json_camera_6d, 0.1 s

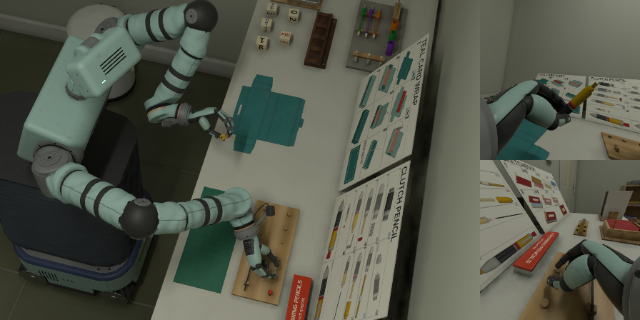R 90 287 1884, 66 54 51, -26 81 -52, 10, tips 13 23 104, 13 55 105, 5 36 62. L -39 -71 1987, 65 76 -2, -75 65 15, 10, tips 11 -28 104, 17 -50 105, 4 -51 105. Base. Camera 1777, 2 -53 -84
{"right": {"position": [0.090, 0.287, 1.884], "rotation": [0.702, -0.211, -0.680, -0.261, 0.812, -0.522], "gripper": 0.010, "thumb": [0.013, 0.023, 0.104], "index": [0.013, 0.055, 0.105], "middle": [0.005, 0.036, 0.062]}, "left": {"position": [-0.039, -0.071, 1.987], "rotation": [-0.125, 0.083, -0.989, -0.748, 0.646, 0.149], "gripper": 0.010, "thumb": [0.011, -0.028, 0.104], "index": [0.017, -0.050, 0.105], "middle": [0.004, -0.051, 0.105]}, "base": [0.000, 0.000, 0.000]}

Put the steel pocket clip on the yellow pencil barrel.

{"right": {"position": [0.090, 0.287, 1.884], "rotation": [0.701, -0.211, -0.681, -0.261, 0.812, -0.522], "gripper": 0.007, "thumb": [0.013, 0.026, 0.104], "index": [0.013, 0.053, 0.105], "middle": [0.005, 0.036, 0.062]}, "left": {"position": [-0.039, -0.071, 1.987], "rotation": [-0.125, 0.084, -0.989, -0.748, 0.646, 0.149], "gripper": 0.000, "thumb": [0.014, -0.050, 0.095], "index": [0.017, -0.035, 0.099], "middle": [0.003, -0.044, 0.102]}, "base": [0.000, 0.000, 0.000]}
